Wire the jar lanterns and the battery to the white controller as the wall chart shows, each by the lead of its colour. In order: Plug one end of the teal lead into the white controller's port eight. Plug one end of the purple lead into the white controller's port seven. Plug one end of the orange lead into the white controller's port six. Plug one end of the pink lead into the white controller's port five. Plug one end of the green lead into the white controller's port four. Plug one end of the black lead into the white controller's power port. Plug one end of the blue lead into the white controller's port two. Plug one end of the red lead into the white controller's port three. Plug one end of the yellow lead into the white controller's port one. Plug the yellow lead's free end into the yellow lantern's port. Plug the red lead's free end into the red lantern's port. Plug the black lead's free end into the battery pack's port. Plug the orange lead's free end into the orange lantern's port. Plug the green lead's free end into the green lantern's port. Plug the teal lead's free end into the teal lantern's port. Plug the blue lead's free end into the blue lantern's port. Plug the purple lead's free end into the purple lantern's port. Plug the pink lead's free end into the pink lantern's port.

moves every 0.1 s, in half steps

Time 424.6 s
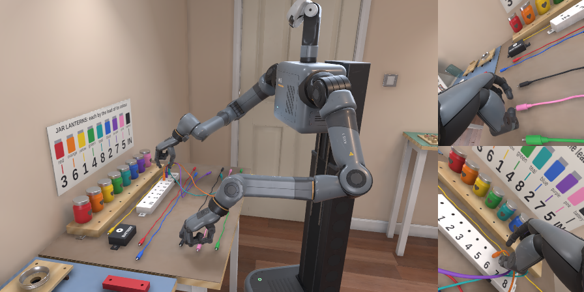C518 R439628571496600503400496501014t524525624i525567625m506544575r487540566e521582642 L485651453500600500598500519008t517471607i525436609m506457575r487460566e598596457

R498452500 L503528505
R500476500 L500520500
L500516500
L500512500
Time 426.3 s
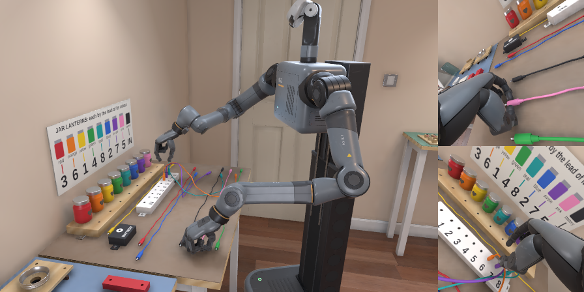C518 R439622571496600503400496501014t524525624i525567625m506544575r487540566e520580643 L485658454500600500598500519000t518466606i525442607m506456568r487460560e598598459

Li500503500m500500497
Lt500497500m500500497r500499498
Lm500500497
Li500503499m500499498r500499499
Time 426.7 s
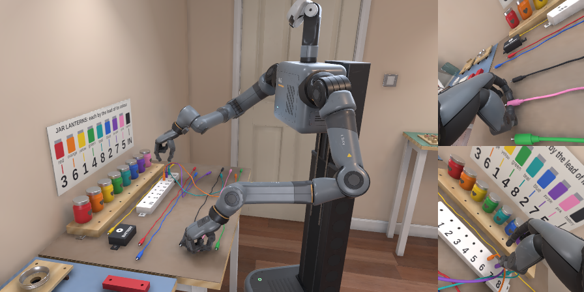C518 R439622571496600503400496501014t524525624i525567625m506544575r487540566e520580643 L485658454500600500598500519000t518466606i525443608m506456565r487459558e598598459

Lm500499498r500499499
hold
hold
R507494479492500501500e498498500 L502488500t501495499i500504499r500499499
R518486458484498500500 L500468502t501494498i500506497
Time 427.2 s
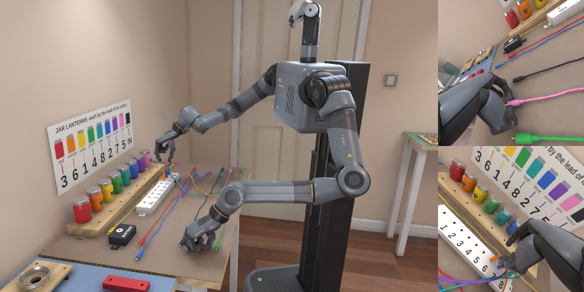C518 R439621570496600501400496501014t524525624i525567625m506544575r487540566e520580643 L485657454500600500598500519000t517466607i525443608m506455563r487458557e598598459

R527478439478498501500 L497442506t501493498
R532476428471500502500 L496428514i499507497
R536474418467500501500 L490420525504498499500
R539476413465498501500 L485422534510498497500t501493497
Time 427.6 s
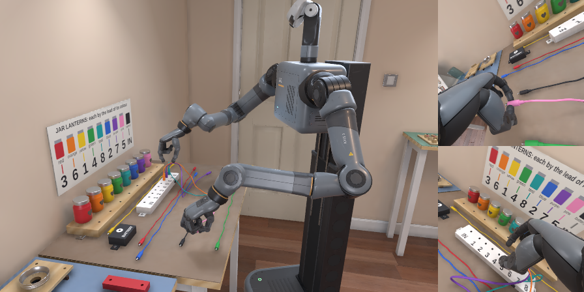C518 R447616551496597478400496501014t524525624i525567625m506544575r487540566e522584639 L484641458500600502598499520000t517465607i525443608m506455563r486457556e598596456

R537476410465498503500e512528473 L482434540521494497500
R539480411465498503500e512528471 L480448542531492496500
R539482411465498503500 L479462548535490497500
R539484411465498501500 L477470551535490497500
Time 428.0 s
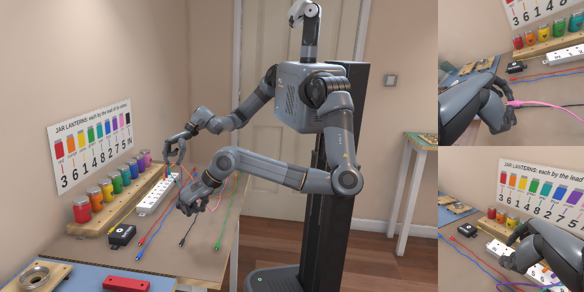C518 R455611531494588454400494501014t524525624i525567625m506544575r487540566e525591633 L479630468501597524596492525000t516465607i525443608m506455563r486457556e592597457

R541488409465498501500 L476478557535490497500
R539492411467498503500e525532455 L475484559535490499500
R536500416469500502500e528530458 L475490559535490499500
R535508426471500502500e530528460 L473494559533490497500
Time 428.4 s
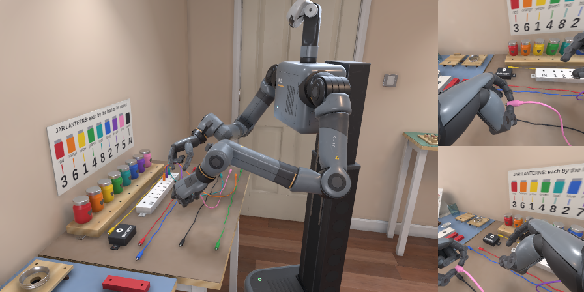C518 R463609512494575434400493502014t524525624i525567625m506544575r487540566e530598623 L474627482500588548594484530000t516465607i525443608m506455563r486457556e586601462

R528520443480500501500 L473498559533490497500
R521530463490500501500 L475502559533490499500
R513530482 L481500552528492500500
R507528497 L484502540522494499500
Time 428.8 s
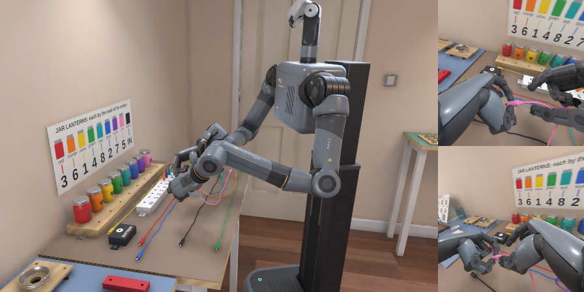C518 R467615504493570429400493502014t524525624i525567625m506544575r487540566e535602617 L469626494498575566592475531000t516465607i525443608m506455563r486457556e581604469

R502520502 L490500527514494498500
R499510504 L494500515508496499500t503493497
L497500508
hold
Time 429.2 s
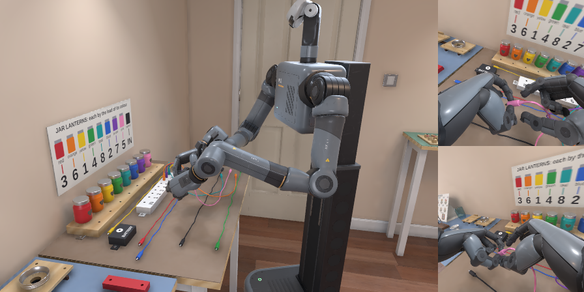C518 R467617505493570429400493502014t524525624i525567625m506544575r487540566e536602617 L467626498497571570591473532000t517465607i525443608m506455563r486457556e580605472

R500500500
hold
hold
hold
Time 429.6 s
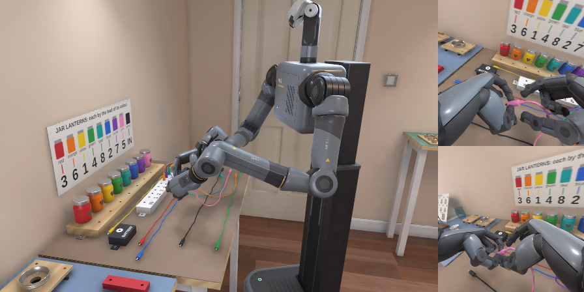C518 R467617505493570429400493502014t524525624i525567625m506544575r487540566e536602617 L467626498497571570591473532000t517465607i525443608m506455563r486457556e580605472

R499506496498500502500
R497510492496500501500
R497512492
R499508494498500502500
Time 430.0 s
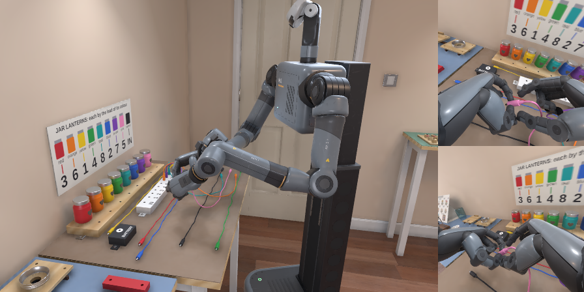C518 R467619503493569428400492503013t524525624i525567625m506544575r487540566e537603616 L467626497497571570591473532000t517465607i525443608m506455563r486457556e580605472

R501504496
hold
hold
Rt500506500i500497500
Rt499509499i499494499
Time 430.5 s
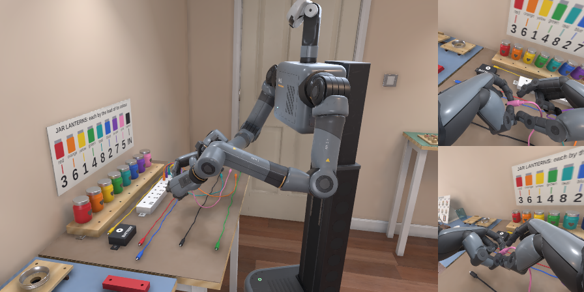C518 R467619503493569428400492502012t524526624i525566625m506544575r487540566e538603616 L467626497497571570591473532000t517465607i525443608m506455563r486457556e580605472

Rt500510499
Rt501510498i500494498
Rt501509498i499494498
Rt501509498
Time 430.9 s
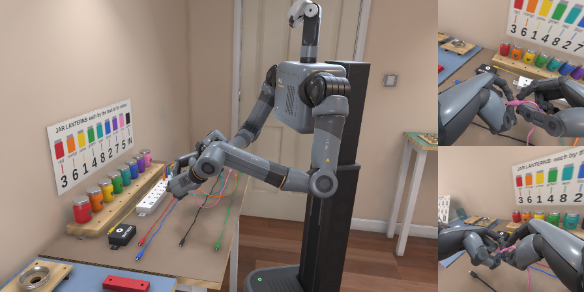C518 R467620503493569428400492502000t524537622i525560623m506544575r487540566e538603616 L467626498497571570591473532000t517465607i525443608m506455563r486457556e580605472

Rt501509498i500494498
Rt501510497i500494498
Rt501511496
hold
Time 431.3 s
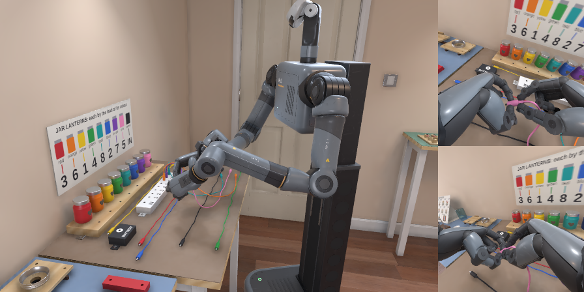C518 R467619503493569428400492502000t524540622i525559623m506544575r487540566e538603616 L467626497497571570591473532000t517465607i525443609m506455563r486457556e580605472

hold
Rt501509497
hold
Lt502495498i499506496
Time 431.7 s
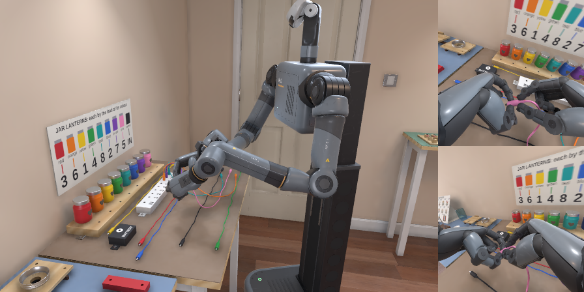C518 R467619503493569428400492502000t524541622i525560623m506544575r487540566e538603616 L467626497497571570591473532000t517465607i525443609m506455563r486457556e580605472

Lt501498500i500502499
Lt500501500i500499500
Lt500501500i500499500
Lt500502500i500499500
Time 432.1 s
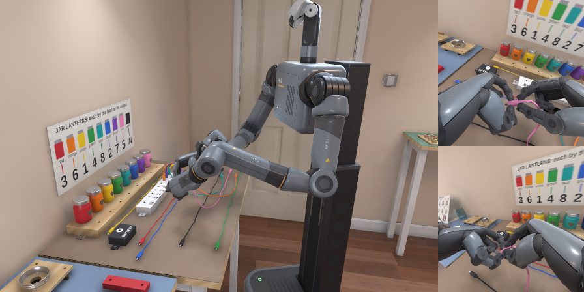C518 R467620503493569428400492502000t524541622i525560623m506544575r487540566e538603616 L467626497497571570591473532001t517466607i525441609m506455563r486457556e580605472

Lt500503500i500498500
Lt500505500i500496500
Lt500503500
hold
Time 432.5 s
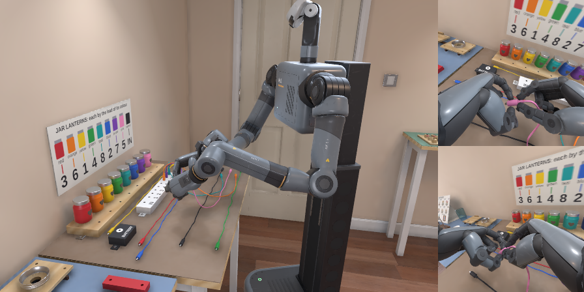C518 R467620503493569428400492502000t524541622i525560624m506544575r487540566e538603616 L467626498497571570591473532006t517470607i525438609m506455563r486457556e580605472

Lm500501505r500501504
Lt500501500m500500506r500502506
Lm500499507r500503507
Lm500500506r500501506
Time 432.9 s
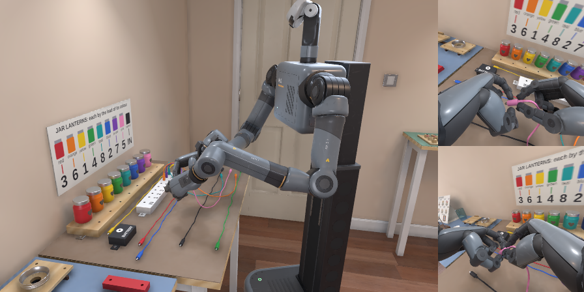C518 R467620503493569428400492503000t524541622i525560624m506544575r487540566e538603616 L467626498497571570591473532007t517470607i525437609m506456569r487460562e580605472

Lm500500505r500500505
L500500498m500501504
L502496484
L504492468
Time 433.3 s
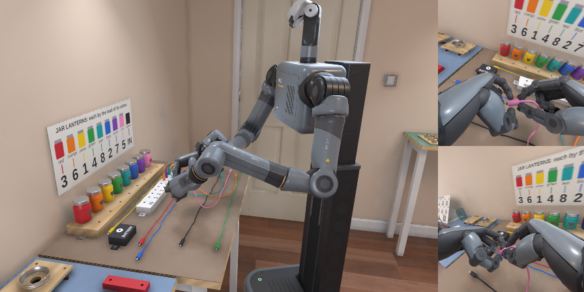C518 R467620503493569428400492503000t524541622i525560624m506544575r487540566e538603616 L467626496496571570591473532007t517471607i525437609m506456574r487460566e580605472

L511488451498502500500
R498498502 L517488436492504501500
R494490511506500499500 L526490429482506501500
R486480524512500498500 L534492430471508502500
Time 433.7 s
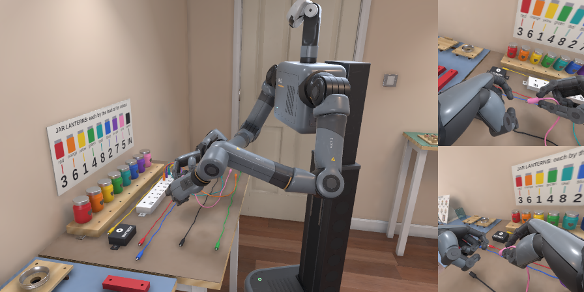C518 R466619504493570429400492502000t524541622i525560624m506544575r487540566e537603616 L471624483498576565592476531007t517471607i525437609m506456575r487460567e583602465

R477472545518502499500 L540496433467510503500
R469472564526502500500e456470536 L545504436465510503500
R461476575533502499500e452462542 L549510440465510501500
R454480584535502497500 L551516443467510501500
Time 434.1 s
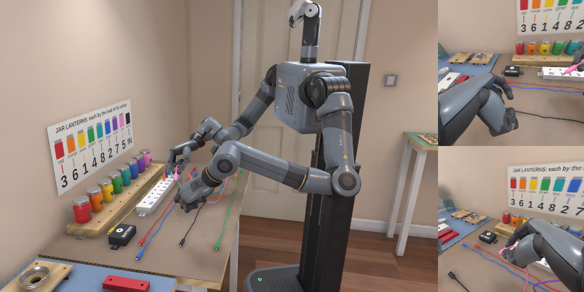C518 R460614517492581443400492503000t524541622i525560624m506544575r487540566e528597623 L481625468500590544594485529007t517471607i525437609m506456575r487460567e592599459

R451488588535500497500 L552522445467510501500
R453496588537500497500 L554528449467510501500
R455504589537502497500e469462532 L551534455467510503500
R453508588536502499500e471462530 L548542460467510503500
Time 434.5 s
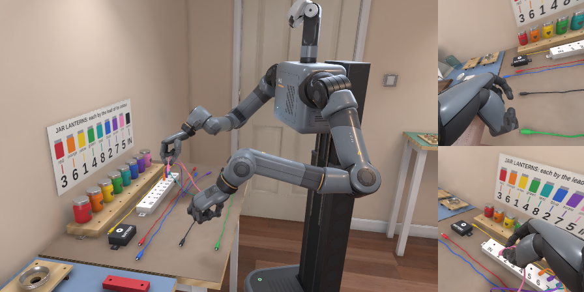C518 R450613537494594466400494502000t524541622i525560624m506544575r487540566e521589631 L492631456501598521597494525007t517471607i525437609m506456575r487460567e604595456

R453518586536502499500e478466525 L538546473471508502500
R456530583537502497500e483472518 L527546482476508501500
R462538569533502499500e486480510 L516540490482506499500
R470542556527502498500 L507528497488504500500
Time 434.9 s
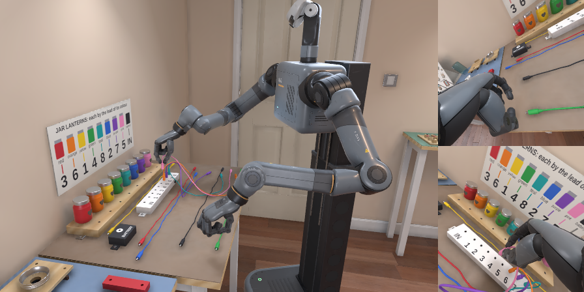C518 R440619555495599491400495501000t524541622i525560624m506544575r487540566e517583635 L499641451501600503598499520007t517471607i525437609m506456575r487460567e612594458

R478544539518502499500 L502516500
R486546526
R494540515504500501500
R499530508
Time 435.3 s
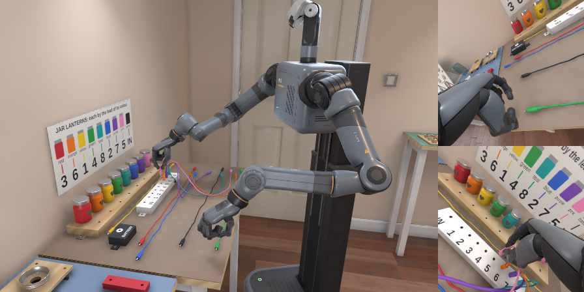C518 R437628562496600500400496502000t524541622i525560624m506544575r487540566e518583635 L499643451500600500598500519007t517471607i525437609m506456575r487460567e612594458

R500516502
R500508500
hold
hold
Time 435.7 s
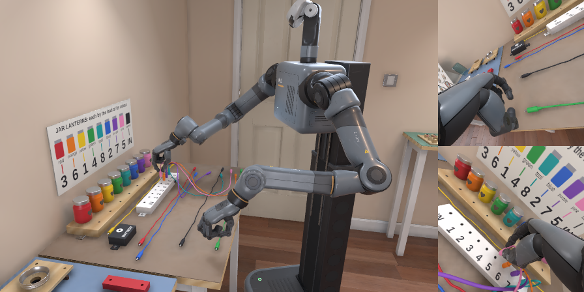C518 R437631562495600500400495502000t524541622i525560624m506544575r487540566e518584635 L499643451500600500598500519007t517471607i525437609m506456575r487460567e612594458

hold
hold
hold
R502506498
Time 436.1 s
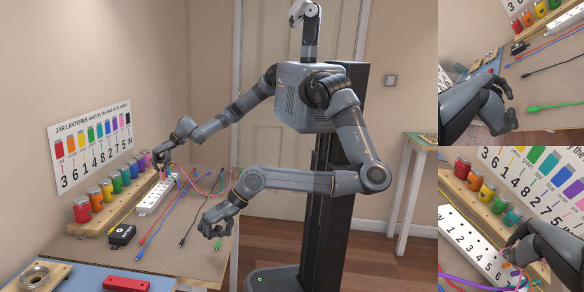C518 R437631562495600500400495502000t524541622i525560624m506544575r487540566e518584635 L499643451500600500598500519007t517471607i525437609m506456575r487460567e612594458

R505514497
R505516497500498498500
R502514498
R500512502
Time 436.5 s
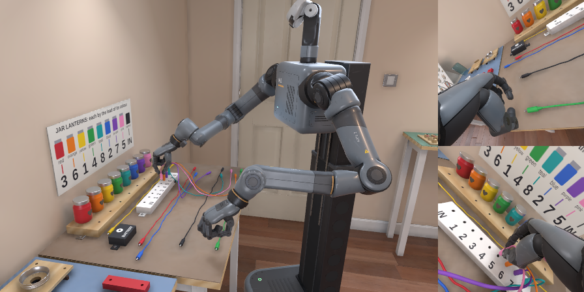C518 R437633562496600500400496501000t524541622i525560624m506544575r487540566e519585634 L499643451500600500598500519007t517471607i525437609m506456575r487460567e612594458

R497512504
R498510502
R498508502
R497506504
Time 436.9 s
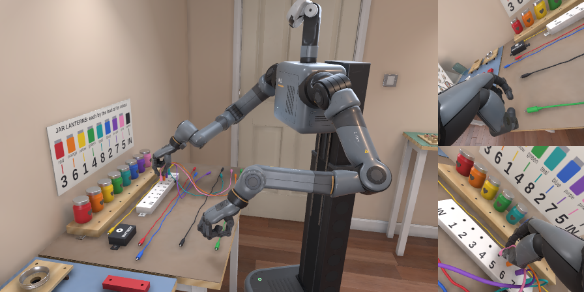C518 R437636562496600500400496501000t524541622i525560624m506544575r487540566e519585634 L499643451500600500598500519007t517471607i525437609m506456575r487460567e612594458

R497508504
R500510502
R502510500
R502512502
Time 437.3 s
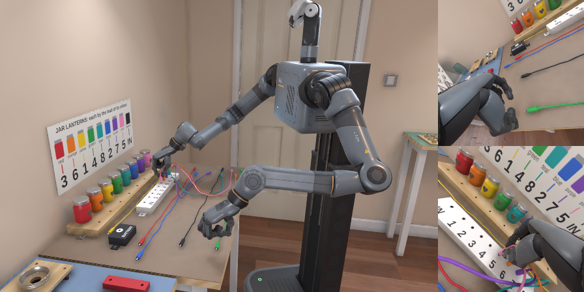C518 R437637562496600500400496501000t524541622i525560624m506544575r487540566e519585634 L499643451500600500598500519007t517471607i525437609m506456575r487460567e612594458

R502514502
hold
hold
hold
